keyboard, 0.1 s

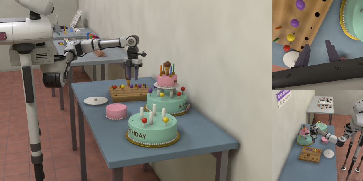R -20 556 1991, -1 100 -1, 77 0 -64, 40. Base. Camera 709, 0 30 95, 100 0 0

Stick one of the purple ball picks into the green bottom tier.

> a2 f8 w20
